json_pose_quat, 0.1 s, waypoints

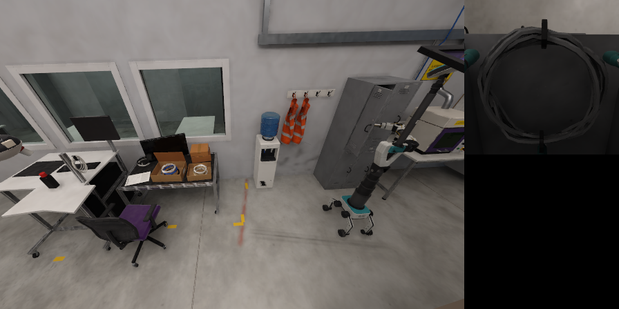R 674 -195 989, -1 0 -100, 49 87 0, 175, tips 0 -96 198, 81 49 199, -85 50 197. Base. Camera -1254 1697 2180, 82 -3 -57, -5 -100 -2
{"arm": {"position": [0.674, -0.195, 0.989], "rotation": [0.006, -0.254, -0.967, 0.001], "gripper": 0.175, "thumb": [0.000, -0.096, 0.198], "index": [0.081, 0.049, 0.199], "middle": [-0.085, 0.050, 0.197]}, "base": [0.000, 0.000, 0.000]}

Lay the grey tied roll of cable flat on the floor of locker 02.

{"arm": {"position": [0.736, -0.194, 0.968], "rotation": [-0.001, -0.258, -0.966, 0.002], "gripper": 0.165, "thumb": [-0.004, -0.064, 0.205], "index": [0.014, 0.023, 0.204], "middle": [-0.009, 0.012, 0.202]}, "base": [0.001, 0.000, 0.000]}
